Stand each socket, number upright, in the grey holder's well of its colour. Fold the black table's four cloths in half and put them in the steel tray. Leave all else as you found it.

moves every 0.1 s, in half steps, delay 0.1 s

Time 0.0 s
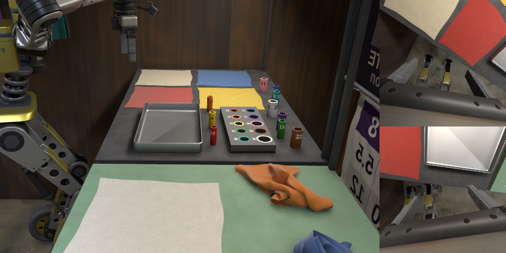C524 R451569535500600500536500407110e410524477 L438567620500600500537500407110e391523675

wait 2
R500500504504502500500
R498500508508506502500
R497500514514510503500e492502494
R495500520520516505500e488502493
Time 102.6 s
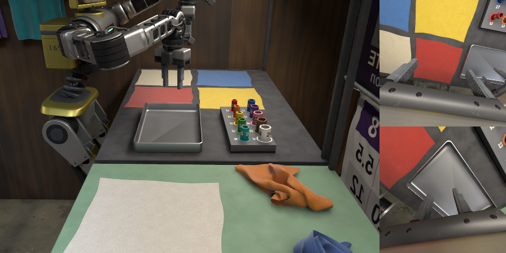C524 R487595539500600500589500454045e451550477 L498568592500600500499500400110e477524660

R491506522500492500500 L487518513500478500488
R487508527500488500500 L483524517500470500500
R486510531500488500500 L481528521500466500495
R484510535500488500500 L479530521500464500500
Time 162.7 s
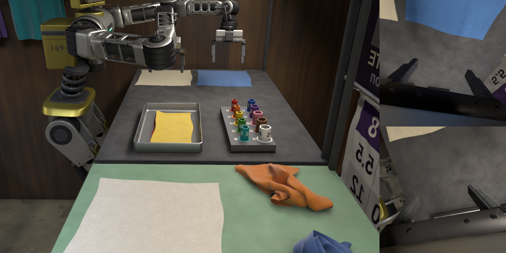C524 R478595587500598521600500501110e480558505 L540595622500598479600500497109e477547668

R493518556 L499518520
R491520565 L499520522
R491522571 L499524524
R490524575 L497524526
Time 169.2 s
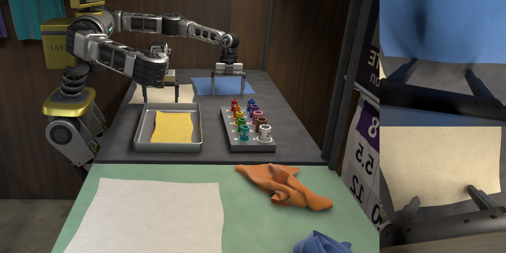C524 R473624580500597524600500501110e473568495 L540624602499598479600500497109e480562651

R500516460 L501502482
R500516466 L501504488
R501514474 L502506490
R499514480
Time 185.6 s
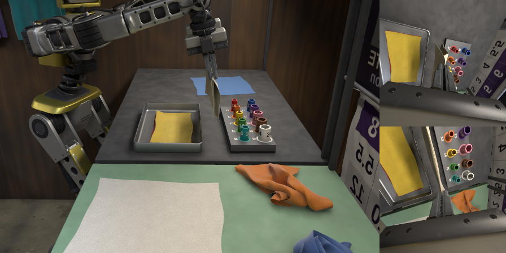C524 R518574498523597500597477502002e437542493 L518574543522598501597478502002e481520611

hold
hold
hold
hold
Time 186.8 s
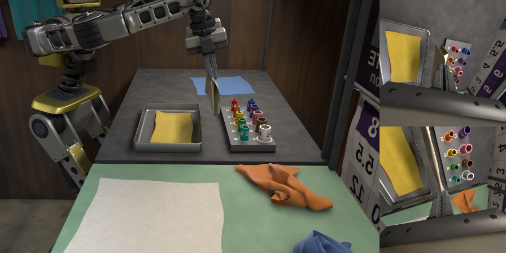C524 R518574498523597500597477502002e437542493 L518574543522598501597478502002e481520611

R502524498 L498526498500500498500
R500532498 L500532498
R500536498502500498500 L500536498
R500536496 L500536498
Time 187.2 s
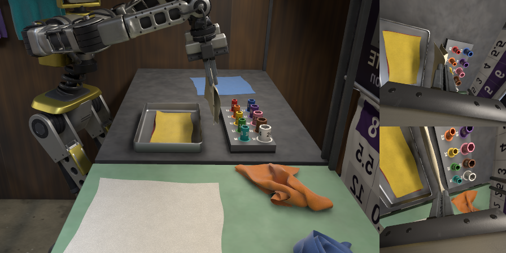C524 R519580497522597500597478502002e437544491 L517580543523597500597477502002e482522611

R498536496 L500536496500500498500
R498536496 L498534498
R494534496 L494532498
R490528498500500498500 L490528498
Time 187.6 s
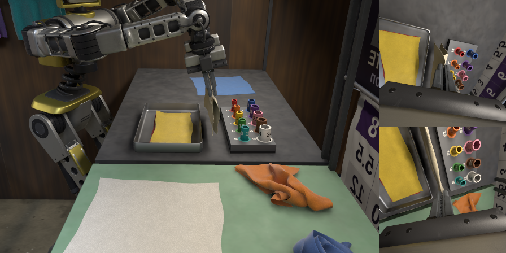C524 R518588497523597501597477502002e435549489 L517588542524597500597476502002e484525610

R482524499 L482524497500500498500
R476520497500500498500 L476520497500500496500
R472516497500500496500 L472516499
R468512500 L468512500500500498500
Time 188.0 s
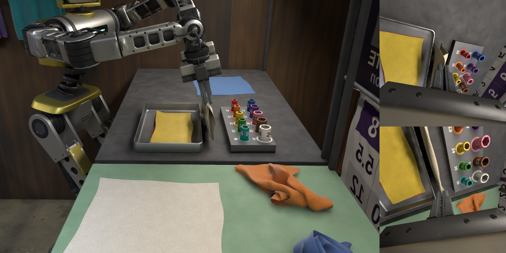C524 R515593496525597500597475502002e431553484 L514593541525597500597475503002e484525610

R466512500502500498500e463500472 L466512500502500498500
R466514500502500498500e465502474 L466512500502500496500
R466514500500500496500 L466514500
R466514500 L466514500500500498500
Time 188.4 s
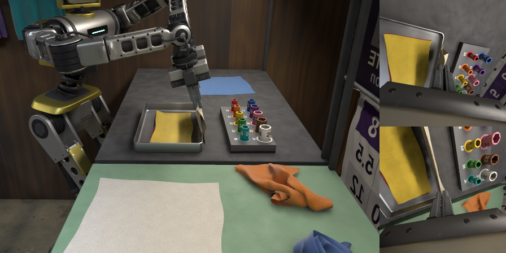C524 R507596496527596501596473502002e423554478 L506596541528596501596472503002e482523610

R468516500500500498500 L466518500500500496500
R470516497502500496500 L468518500
R468518498502500496500 L470518499500500496500
R470520499500500496500 L470518499500500496500
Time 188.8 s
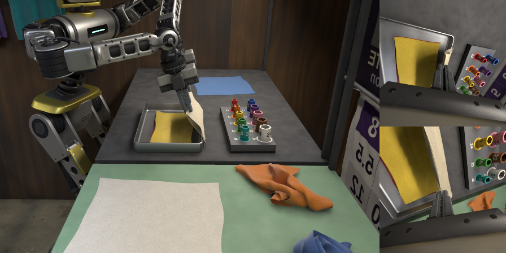C524 R500600496530595501595470502002e416556473 L499600541530595501595470503002e481522608

R470522499500500496500 L470520499500500496500
R470522499500500496500 L472522499500500496500e483494483
R472522499500500496500 L472522499502500496500e483496481
R472522499500500496500 L470522499502500494500
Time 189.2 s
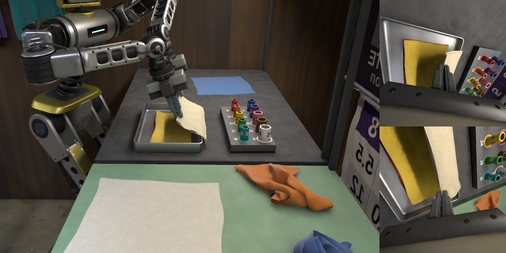C524 R493604496533594501594467502002e408559469 L492604541533594501594467503002e478521605

R472524499500500496500 L470524499
R472524499502500496500 L472524499500500496500
R472524499502500496500 L472524499500500496500e495510486
R472524499500500494500 L474522499500500494500e503518488
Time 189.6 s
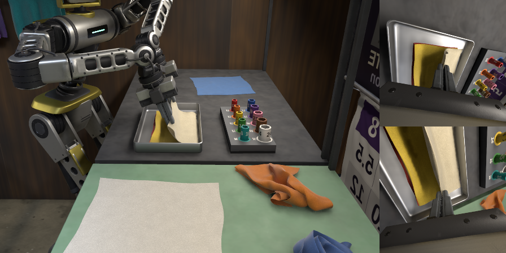C524 R487609495536593501593464502002e401562467 L486610541537593501593463503002e475521601

R474524499 L476522499e501518486
R478522499500500496500 L476522499500500496500e501518488
R482518499500500496500 L480520501500500496500e504520490
R484516501500500496500 L484518501500500496500e504518492
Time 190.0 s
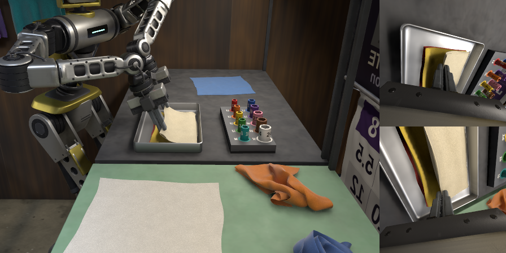C524 R481615495540592501592460502002e394563465 L480615541540592501592460503002e476525598

R486514501 L488514501e504518492
R490512498500500498500 L490510498e504516494
R494508498 L492506498500500498500e506514498
R496504500 L496504500e506512500
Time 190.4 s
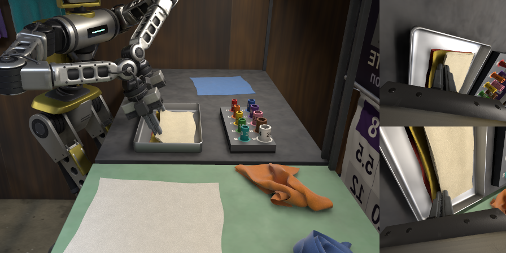C524 R478618495542591501591458502002e390564465 L477618541542591501591458503002e477529597

L498502500e504506502
Le502504500
L500500500
hold
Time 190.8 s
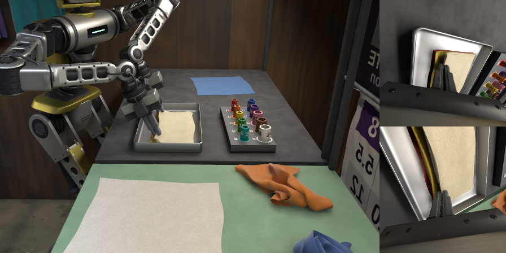C524 R478618495542591501591458502002e389564465 L477618541542591501591458503002e477531596

R500500500500500500514 L500500500500500500514
hold
hold
hold
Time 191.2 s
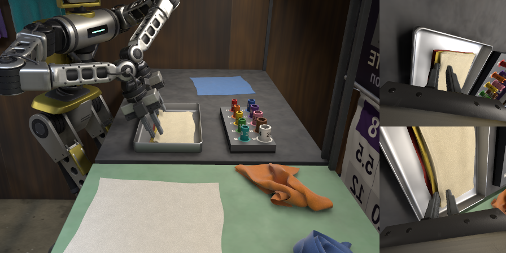C524 R478618495542591501591458502016e389564465 L477618541542591501591458503016e478531597

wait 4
R496494498 L496496500
R492486498 L492488500
R486478501 L486480501
R482474501 L482474501
R480466499 L480464499
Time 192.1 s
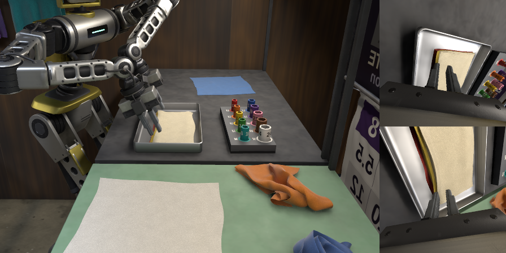C524 R476616495542591501591458502016e387563465 L475616541542591501591458503016e477529597

R480458499500500502505 L480456499500502504504
R486448501501500512500 L486448501501502512500
R496440500501500520509 L498440502501500520505
R508444508501502524500e556470505 L516442507501502524500e513492521
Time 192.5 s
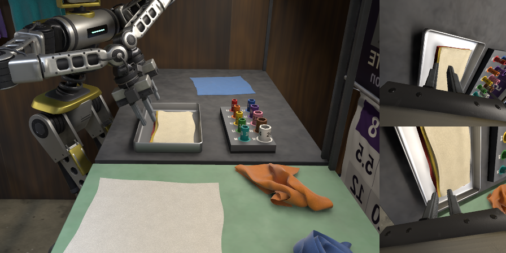C524 R472606495539592501592461502021e385560464 L471606540539592501592461502020e477525600

R521454517501506522503 L533452514501506522500e531496553
R537472526501512516500 L553472525501512518500
R550490534501516512500 L574490534503516512505
R554500539502516510500 L582498536502516510500
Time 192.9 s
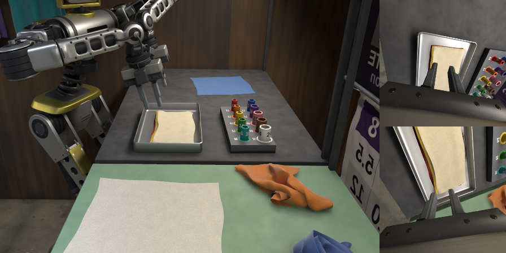C524 R476596498524597500597476497028e400555467 L478596544523597500597477497025e483524611

R556502541502518508505 L582500538502516508503
R556502541500518508500 L584500538502516508500
R556500541502516508503 L584500538502518508503
R556500541502516508500 L584500536502518508500
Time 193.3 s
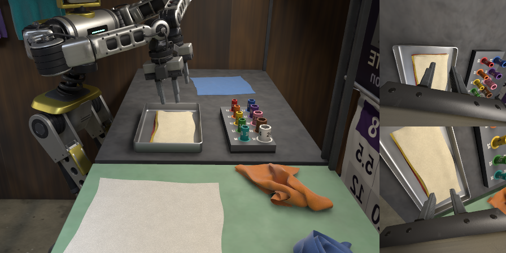C524 R489596507517599499597483484033e417554474 L496596552516599499597484484033e490528623

R558500541502518508500 L582502536502518510500
R558500541502518508500 L582502534502518510500
R556500543502516508505e559488559 L582502534502516508505
R552500541500516508500 L578500532500516506500
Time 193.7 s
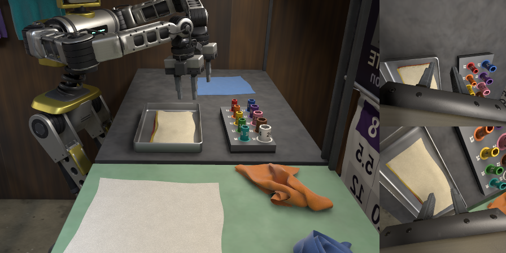C524 R502596517510600499595491471036e432553485 L515596560509600499595491471036e494534631

R548500538500514508500 L572500531500516506500
R542500532502512506500 L561502525502514506500
R537500526502512504500 L553502519502510506500
R529498523500510504500 L541500516502508504500
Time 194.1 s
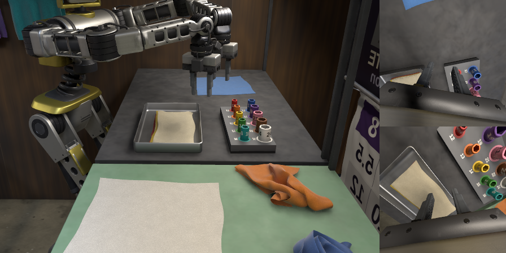C524 R512596525503600500592497461041e444551499 L530596567503600499592497460041e495539631

R523498519500506502503 L533500512502508502503
R517500511500504502500 L522500509500506502500
R510500505 L514500505
R504500504
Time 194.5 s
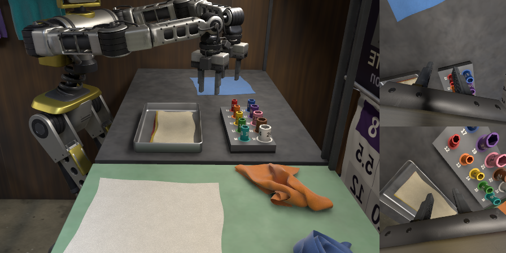C524 R517596529500600500590500455044e449551509 L538596570500600500589500455044e496541628

hold
hold
hold
hold
B500500503
